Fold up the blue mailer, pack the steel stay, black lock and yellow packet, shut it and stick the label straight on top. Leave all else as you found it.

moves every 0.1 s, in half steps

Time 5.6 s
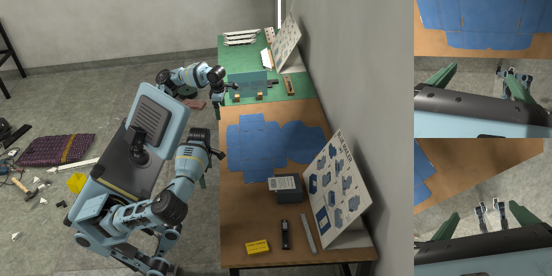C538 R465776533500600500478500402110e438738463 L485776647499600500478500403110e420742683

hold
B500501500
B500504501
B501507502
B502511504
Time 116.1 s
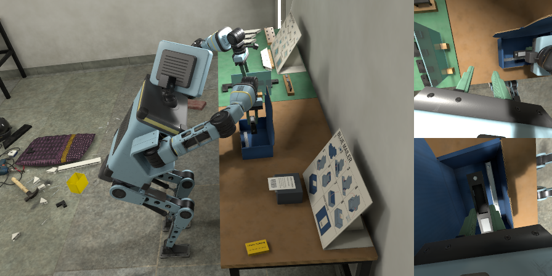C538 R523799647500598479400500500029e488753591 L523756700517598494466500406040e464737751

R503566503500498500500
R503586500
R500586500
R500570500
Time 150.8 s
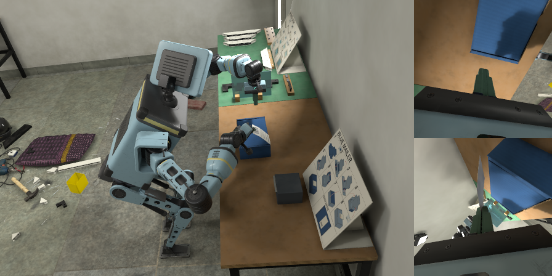C538 R522785618552537577442582500000e456782510 L532791678500600500400500500000e481754734

R466498606500500492500e571514559
R470498599500500492500e568514562
R481498563
hold
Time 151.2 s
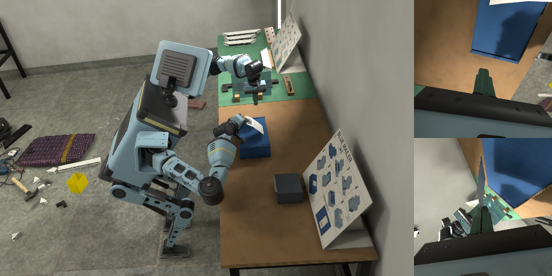C538 R515784638554534577447585500000e469785522 L532791678500600500400500500000e481754734

R500498500
hold
R501504499
R506526497
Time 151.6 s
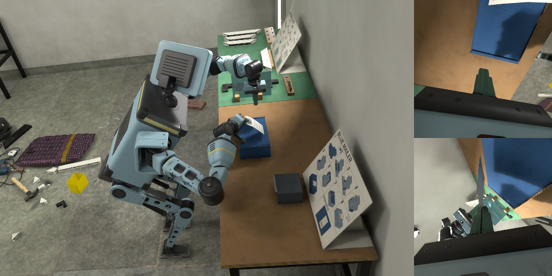C538 R515785637554534577447585500000e469786522 L532791678500600500400500500000e481754734

R510546495
R507544495
R501534499 L501502493
R492532500 L501508460
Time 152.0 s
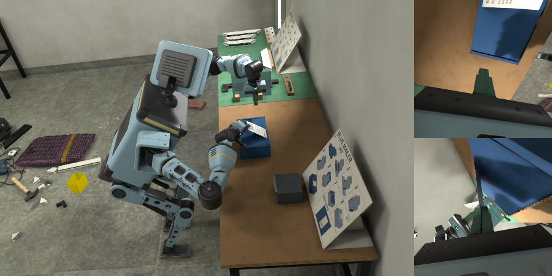C538 R516794637554534577447585500000e468791522 L532791677500600500400500500000e482754734

R484538499 L502516423e517500445
R483538498 L502522405e519496428
R484536499 L501522404
R486538501 L500522405
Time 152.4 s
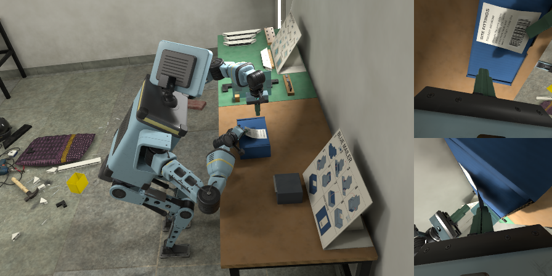C538 R513801637554534577447585500000e465796521 L532796657500600500400500500000e486754719

R489536501 L502522405
R493524499 L502526405
L500530414
R497508500499500501500 L500538443e503514449
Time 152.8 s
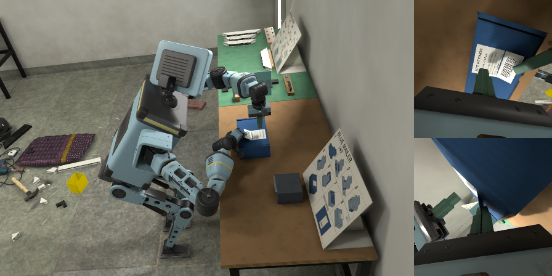C538 R512805637555533577448586501000e464800521 L533802638500600500400500500000e488757701

Re501492499 L502544474e502516480
L501542493e506518497
R500506500499500504514 L500536497
R500502500 L501522501
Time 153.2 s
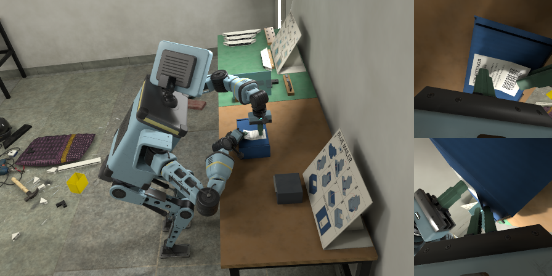C538 R512805637555533577448586500013e464799520 L533810636500600500400500500000e489761699

R503496500
R500496500
R494492500
R470488500
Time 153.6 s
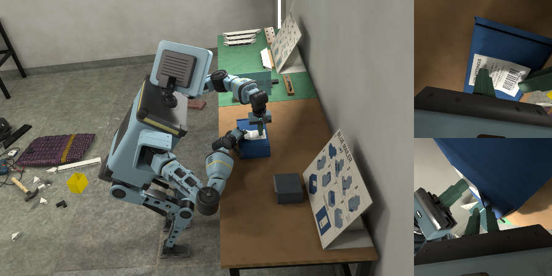C538 R511804637555534577447585500015e464798521 L533810636500600500400500500000e489761699

R452484497499502501507
R465480479488506508500
R488478460475512513513 L500504500
R500474449470514516500 L494492500
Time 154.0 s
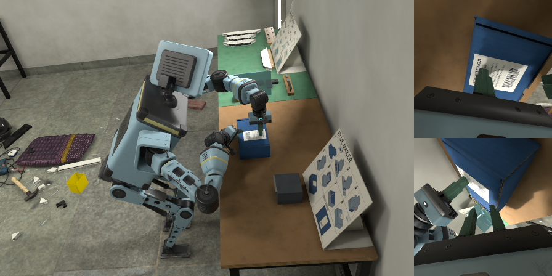C538 R505800631557546568442581493029e464793519 L533810636500600500400500500000e489761699

R503474446468514517508e508426494 L486480501
R507472444468516517500e508428497 L462480500
R510472444468516517508 L442494501
R514472445468514517500 L458516502
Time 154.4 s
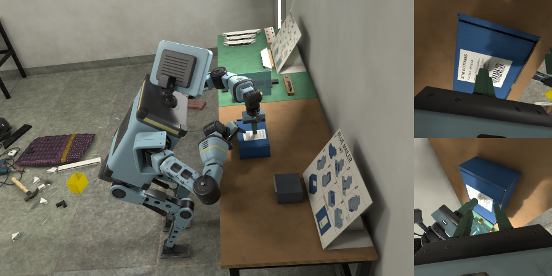C538 R506794618556567548431570483045e466779518 L524807636501600500400501500000e488759704

R518470444468514517508 L486524501
R520470442468516517500 L500520500
R520470442468516517509 L499504499
R518470444470514516500 L494490500
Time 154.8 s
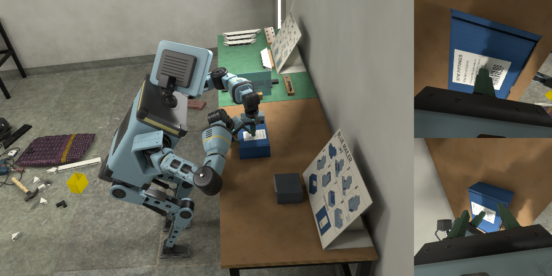C538 R511788606551582525421556476062e468769521 L523810636500600500400500500000e489761705

R518468441470516516508 L483476501
R517468443468516517500e509454519 L459480501e497480519
R516468447471514517500 L441496500
R511480467481510509500 L456516501
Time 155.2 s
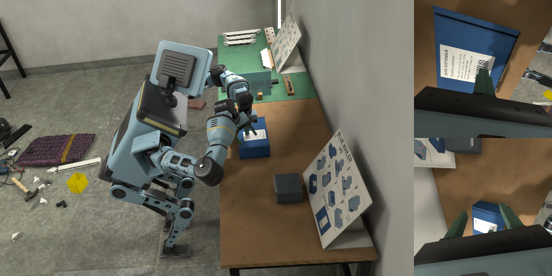C538 R514781595543591502413541474071e470760525 L514807636501600500400501500000e488758708

L486524501
L500518500
R500500500 L500500500
L499456504
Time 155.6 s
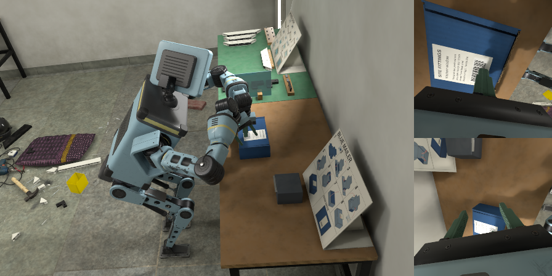C538 R514781594542591499412541474071e470759526 L514809636500600500400500500000e488760709

L498418514500500500514
L494416546e485454538
L490438580500500500522
L487458601
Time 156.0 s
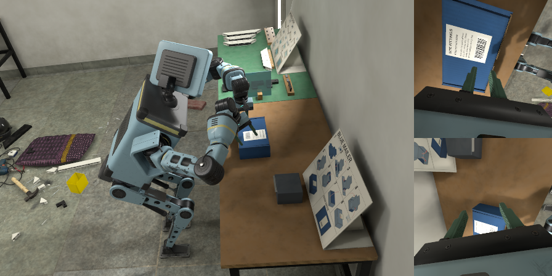C538 R514781594543590500412541474071e470759525 L512793648501600500400501500028e485752717

L485470606501500501515
L487474607e469494594
L487474607501500501514e463494591
L485474606500500500500e460498586
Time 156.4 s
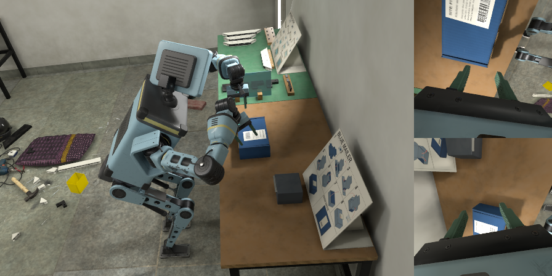C538 R514781594543590500412541474071e470759525 L509787671501600500400501500056e479751737

L484474607500500500514e456504584
L487474607e453506579
L488476600e454502566
L492484560
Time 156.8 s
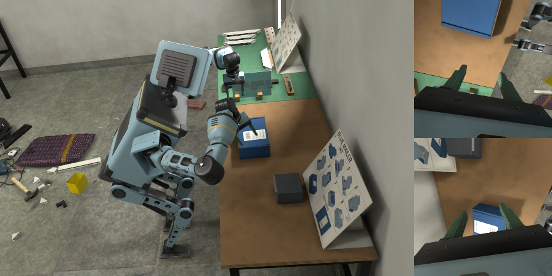C538 R514781594543591500412541474071e470759525 L506782693501600500400501500070e469751755

L497494521
L500500500
hold
hold
